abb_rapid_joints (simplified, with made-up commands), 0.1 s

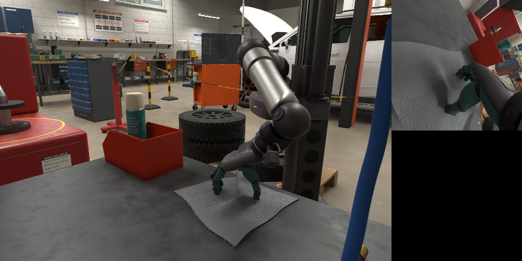R joints -61 80 43 45 103 -94 -65, 313 556 14, -5 -21 -98, 93 -36 2, 83, tips 16 -6 123, 21 94 125, 4 91 126, -12 92 122, -28 94 107. Torso joints 482. Camera 430 1182 346, -3 -97 -26, -100 3 0
MoveAbsJ [-61.1,80.4,42.9,44.7,103.0,-94.1,-65.0], v10, fine, tool0;
g_MoveTo 83.1;
Set_thumb [15.7,-5.6,123.1];
Set_index [20.5,93.9,125.4];
Set_middle [3.9,91.2,125.6];
Set_ring [-12.5,92.0,121.6];
Set_little [-27.6,94.2,107.3];
Set_torso [481.5];

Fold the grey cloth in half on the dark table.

MoveAbsJ [-60.5,80.4,42.7,45.7,102.6,-93.1,-65.2], v40, fine, tool0;
g_MoveTo 89.7;
Set_thumb [17.2,-8.1,123.1];
Set_index [21.6,100.4,124.4];
Set_middle [3.9,95.7,125.1];
Set_ring [-12.5,96.4,121.6];
Set_little [-27.6,96.4,106.2];
